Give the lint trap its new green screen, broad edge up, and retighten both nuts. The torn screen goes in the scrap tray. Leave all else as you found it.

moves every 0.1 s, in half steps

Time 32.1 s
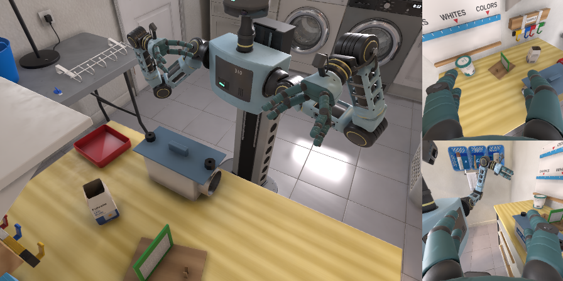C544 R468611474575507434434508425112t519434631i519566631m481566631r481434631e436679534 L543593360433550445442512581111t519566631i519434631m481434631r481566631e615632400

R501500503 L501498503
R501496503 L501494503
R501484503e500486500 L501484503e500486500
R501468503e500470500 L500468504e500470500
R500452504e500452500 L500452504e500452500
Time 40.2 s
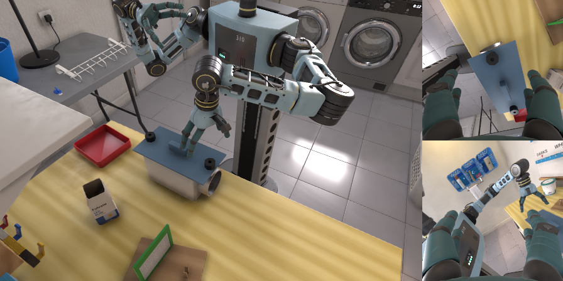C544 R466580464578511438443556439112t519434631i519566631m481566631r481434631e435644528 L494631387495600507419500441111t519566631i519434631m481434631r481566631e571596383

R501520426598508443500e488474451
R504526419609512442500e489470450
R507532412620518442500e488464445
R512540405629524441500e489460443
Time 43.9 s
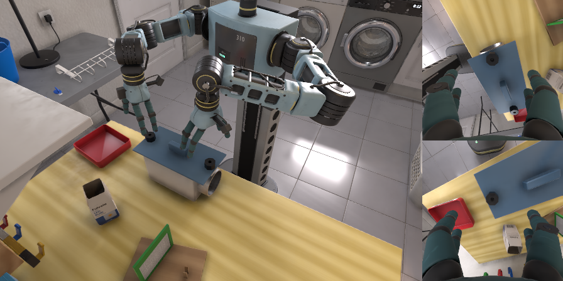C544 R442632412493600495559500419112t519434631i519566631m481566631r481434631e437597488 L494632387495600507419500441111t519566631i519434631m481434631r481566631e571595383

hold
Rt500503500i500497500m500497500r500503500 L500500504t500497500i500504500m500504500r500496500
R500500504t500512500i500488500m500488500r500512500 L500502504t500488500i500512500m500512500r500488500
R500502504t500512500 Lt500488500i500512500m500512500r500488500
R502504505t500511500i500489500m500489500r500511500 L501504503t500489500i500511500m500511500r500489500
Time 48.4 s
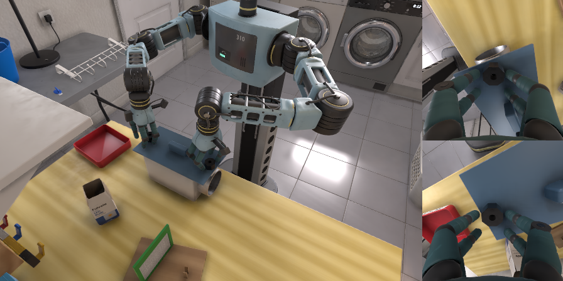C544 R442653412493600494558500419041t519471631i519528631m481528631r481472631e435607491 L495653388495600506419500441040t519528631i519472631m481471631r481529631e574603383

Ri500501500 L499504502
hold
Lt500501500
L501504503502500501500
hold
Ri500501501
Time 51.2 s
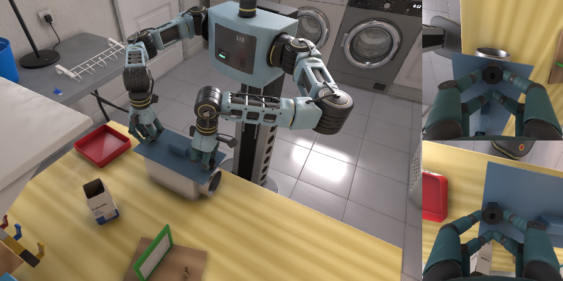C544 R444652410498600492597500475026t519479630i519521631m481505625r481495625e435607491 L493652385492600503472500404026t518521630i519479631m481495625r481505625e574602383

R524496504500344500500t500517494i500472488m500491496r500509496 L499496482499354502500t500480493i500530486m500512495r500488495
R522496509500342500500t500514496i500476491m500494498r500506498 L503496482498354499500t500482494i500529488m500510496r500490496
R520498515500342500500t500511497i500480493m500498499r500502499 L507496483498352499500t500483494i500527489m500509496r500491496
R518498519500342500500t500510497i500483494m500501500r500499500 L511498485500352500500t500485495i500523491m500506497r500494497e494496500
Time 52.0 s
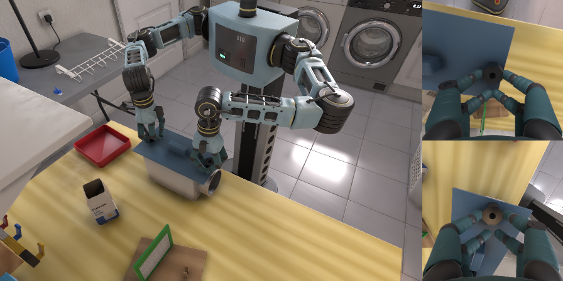C544 R450652414508600499513500599028t519478631i519522631m481511628r481489628e435605491 L496652379498600492596500472027t518521631i519478631m481493627r481507627e574602383

R497498527500342500500 L521498502498352499500t501493498i500512496m500496501r500504501
R492498525500342500500i500490497 L522498505500354500500t500494499i500510498m500495502r500505502
R488498523500342500500i500489497 L520498509500354500500i500509498m500495502r500505502
R485498520500342500500 L519498512500352500500i500510498m500498501r500502501
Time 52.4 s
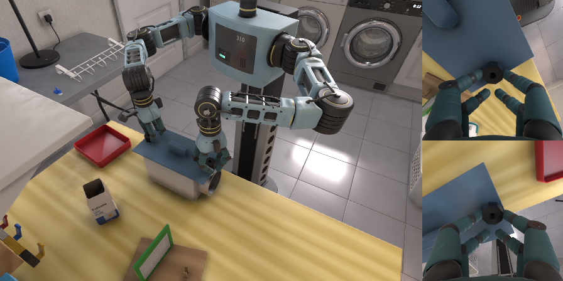C544 R449652418506600505435500576028t519478631i519522631m481512629r481488629e435604491 L499652380504600493587500548028t518522631i519478631m481488629r481512629e573602383

R482498516500342500500 L515498517500352500500e494500500
R480498511502342501500 L513498521500352500500i500509497m500499500r500501500
R478498506502342501500 L509498521498352499500t501494499i499507498m500498501r500502501
R478498501502342501500 L505498524498352499500t501495499i499506498m500497501r500503501
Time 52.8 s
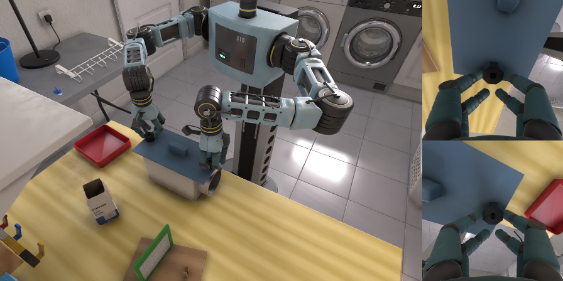C544 R445652419500600508400499501028t519478631i519522632m481512629r481488629e435603491 L501651383508600498527500596028t518522631i519478631m481487629r481513629e573603383

R479498498501342498500t500505499i501489497 L501500524498352499500
R481498494501342498500i501490497m500501500r500499500 L496500524500352500500i499506498m500497500r500503500
R483498489501342498500t500504499i501490497m500502501r500498501 L493500523499352502500t500496499i499506498e500498500
R487500486500344500500i501491498 L490498520499356502500t500495499i499508498m500500499r500500499e500496500
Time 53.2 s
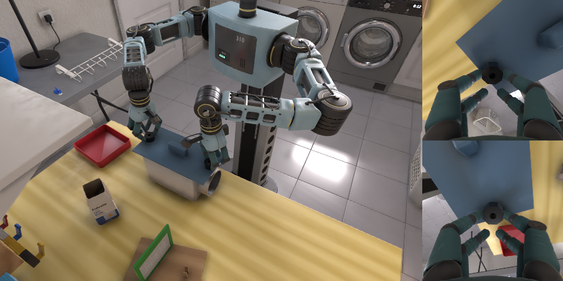C544 R442652418494600506432500426028t519479631i519523632m481513629r481487629e434601491 L501651386507600504450500587028t518522631i519477631m481484630r481516630e573604383

R491500485500362500500t500503499i501491498m500502501r500498501 L489498517500372500500t500493498i499512497m500504499r500496499
R497500488500386500500 L490498513500396500500t500490497i499517495m500509497r500491497
R499498491500426500500i501491498 L492498510500430500500t500489497i499519494m500510497r500490497
Ri501490498 Lt500490497i499517495m500506498r500494498
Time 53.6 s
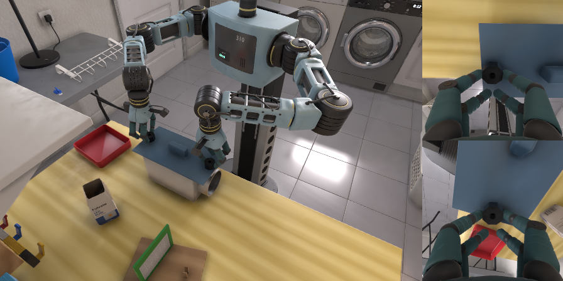C544 R441652416492600502484500401028t519478631i519522632m481515630r481486630e434600491 L499651388504600507413500549027t518521631i519478631m481492627r481508627e573603383

Rt500505499i501489497m500498499r500502499 Lt500492498i499514496m500499500r500501500
R501500503500494500500t500506498i501488496m500497499r500503499 Lt500494498i499511497m500495502r500505502
Rt500507498i501488496 Lt500496499i499509498m500493502r500507502
Ri501488496 Lt500497499i499507498m500493502r500507502
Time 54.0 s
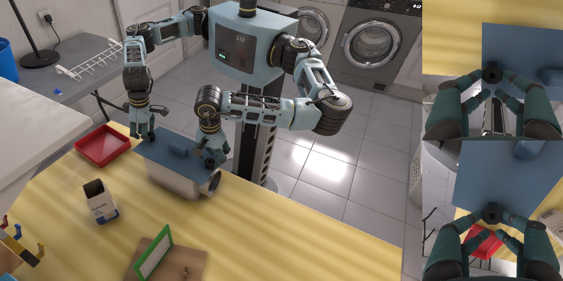C544 R441652415491600501488500401028t519478631i519522631m481512629r481488629e435600491 L499651388504600507411500545028t518522631i519477631m481488629r481512629e573603383

Ri501488496 Li499506498
Rt500505499i501491498 Li499506498m500499500r500501500
Rt500502500i500497500 Lt500499500i500502500m500502500r500498500
Rt500499500i500501500m500501500r500499500 Lt500501500i500499500m500501499r500499499
Rt500497500i500503500m500504500r500496500 Lt500503500i500497500m500499500r500501500
Rt500495499i500505499m500506500r500494500 L501500503t500505500i500495500m500496500r500504500
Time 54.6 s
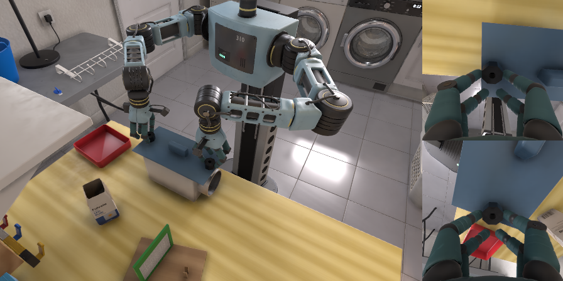C544 R441652415492600501488500401031t519476631i519524632m481513629r481487629e435600491 L499651388504600507411500546032t518523631i519475631m481486629r481514629e573603383

Rt500492499i500507499m500513501r500487501 Lt500507500i500493500m500489502r500511502
Rt500496500i500504500m500512502r500488502 Lt500504500i500497500m500488502r500512502
Ri500502500m500510502r500490502
Rm500506501r500494501 Lm500494501r500506501
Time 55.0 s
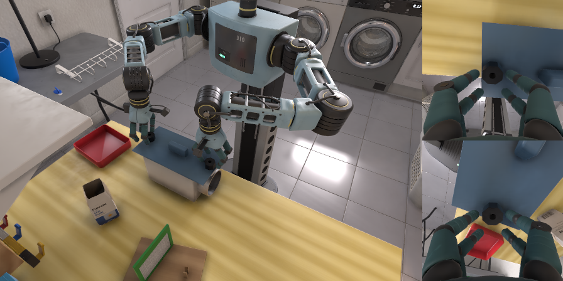C544 R441652415492600501488500401042t519470631i519529631m481525631r481475631e435600491 L499652388504600507411500546042t518529631i519471631m481475631r481525631e573604383

hold
R500498504498504499500t500501500 L501498503500504500500m500498500r500502500
R501496507498526499500 L504496502500526500500
R503492512500554500500 L507492499500554500500m500499500
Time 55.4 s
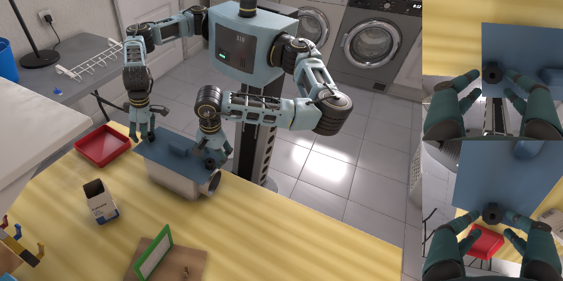C544 R441652415492600501485500401042t519471631i519529631m481528631r481472631e434600491 L499651388504600507412500548042t518529631i519471631m481472631r481528631e573604383

R506490516500590500500 L511490494500592500500
R511488520500622500500 L513488490500622500500
R514490519499642502500 L511490485500642500500
R518494519499650502500 L508494482500650500500e494494500
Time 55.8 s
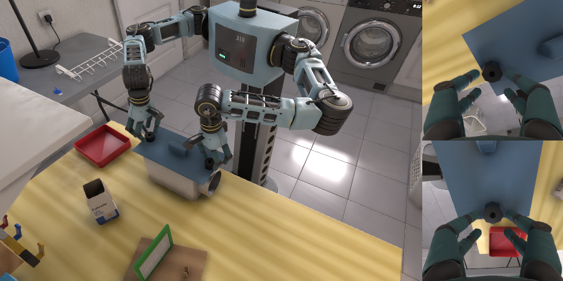C544 R442650418494600505435500424041t519471631i519529631m481528631r481472631e434600491 L501650386507600504452500588042t518529631i519471631m481472631r481528631e573603383

R520498515500654500500 L504496480498654499500e494492500
R521500511500656500500 L500498480498656499500e498490499
R521500507500656500500 L495498481498656499500
R523498501500656500500 L492498484500656500500
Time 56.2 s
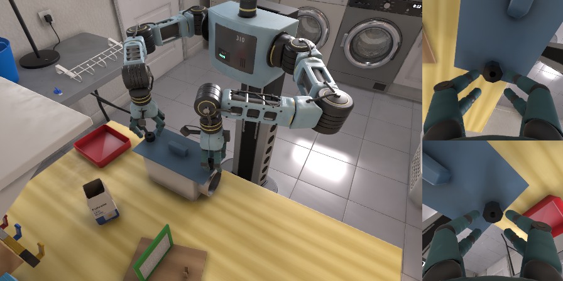C544 R445650419500600508400500497041t519471631i519529631m481528631r481472631e435601491 L501650382508600497532500595042t518529631i519471631m481472631r481528631e573602383

R521498496500656500500 L487498486500656500500
R520498493500656500500 L483498489500656500500
R518500488500656500500 L482500492498656499500e494494500
R514500487500656500500 L477500497498656499500
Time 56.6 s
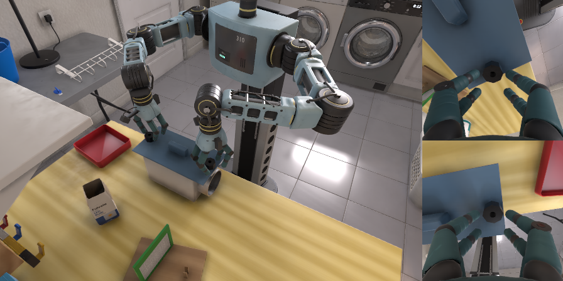C544 R449650418506600506431500572041t519471631i519529631m481528631r481472631e435602490 L499650380503600493592500540042t518529631i519471631m481472631r481528631e573602383

R509500484500658500500e503516497 L478498501498656499500
R505500483499658502500 L478498506500656500500
R501498481499658502500 L480498511500656500500
R497498481499656502500 L483500515500658500500
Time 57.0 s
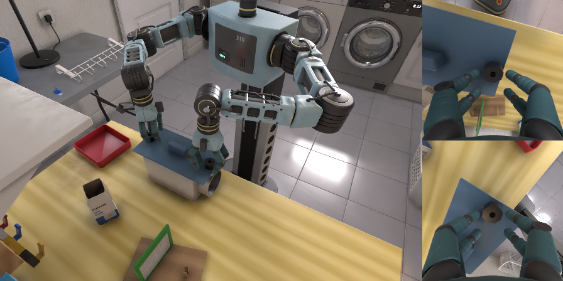C544 R450650414508600499508500600041t519471631i519529631m481528631r481472631e435604490 L495650380497600493591500458042t518529631i519471631m481472631r481528631e573601383

R493498482498656499500 L485498520500658500500
R487500484498656499500 L486498522500656500500
R483500489498656499500 L492498525500656500500e494498500
R480500491500656500500 L496498524499656502500
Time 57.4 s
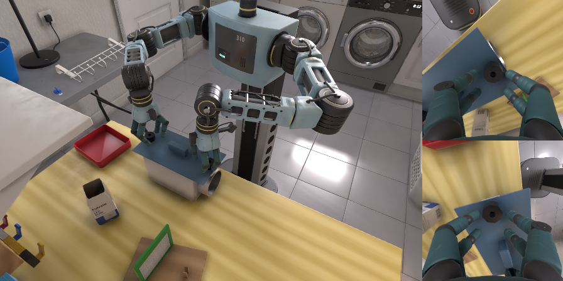C544 R448650411505600493579500561041t519471631i519529631m481528631r481472631e435605490 L493650383492600498530500404042t518529631i519471631m481472631r481528631e573602383

R479498498500656500500 L501498524499656502500
R478498501499656502500 L505500524499656502500
R478502506499656502500 L510504524500656500500
R479506509497654501500 L513506521500654500500e494500500
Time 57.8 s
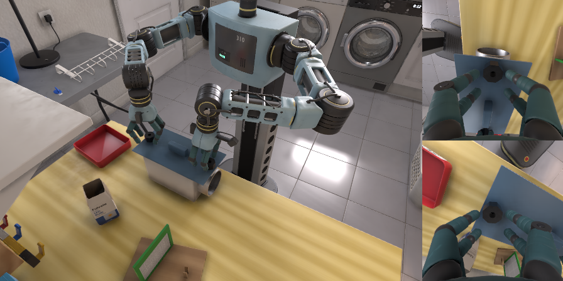C544 R445650410498600492598500482041t519471631i519529631m481528631r481472631e435605490 L493650386493600504449500414042t518529631i519471631m481472631r481528631e573603383

R482510512498636499500 L515510517500636500500
R486510512498612499500 L514510513500612500500
R492508510500572500500 L511508509500574500500
R497504507500540500500 L506502507
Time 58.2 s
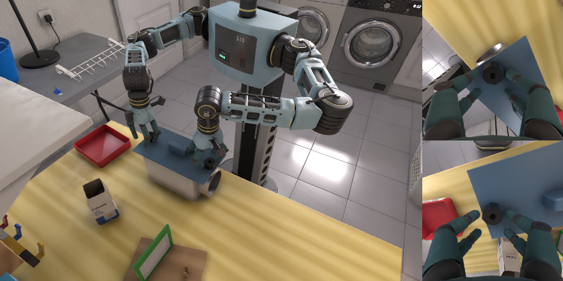C544 R442652412494600494567500426041t519471631i519529631m481528631r481472631e435606490 L495652388497600508407500463042t518529631i519471631m481472631r481528631e573603383

hold
hold
hold
hold
hold
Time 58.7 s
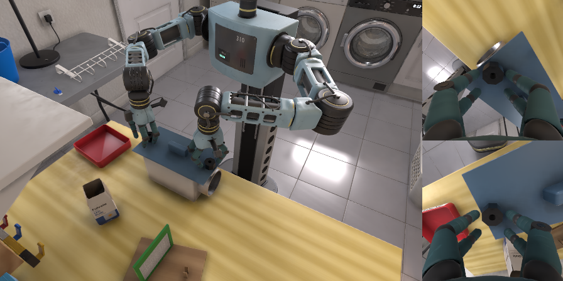C544 R442652412493600495562500421041t519471631i519529631m481528631r481472631e435606490 L496652388498600508405500469042t518529631i519471631m481472631r481528631e573603383

R498498504500506500500t500505500i500495500m500495500r500505500 L501498503500510500500t500495500i500506500m500505500r500495500
R498498506500514500500 L503498503498518499500
Rt500505500i500494500 L503498503498518499500t500495500i500506500m500505500r500495500
R498498504499506502500t500505500i500494500m500496500r500504500 L501498503500508500500t500495500i500506500m500505500r500495500
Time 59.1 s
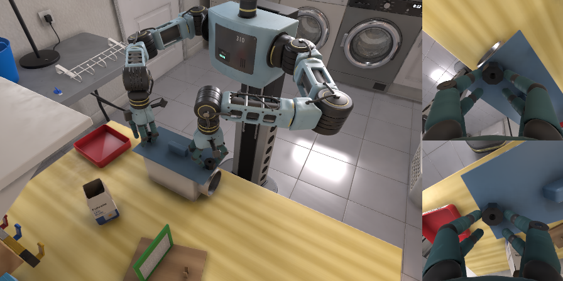C544 R442652412493600495558500419032t519476631i519525631m481524631r481476631e435606490 L496652388498600508403500476032t518524631i519476631m481476631r481524631e573603383

R502498501500478500500t500501500i500498500m500499500r500501500 L497498501499480502500t500499500i500502500m500501500r500499500
R505498498500448500500t500505498i500492497m500492498r500508498 L494500500499448502500t500494498i500510497m500508498r500492498
R511498494500408500500t500509496i500484494m500486495r500514495 L488500497500408500500t500490496i500517494m500515495r500486495
R516498494500376500500t500513495i500479492m500482493r500518493 L485498494500376500500t500487495i500521492m500518493r500482493e494496500
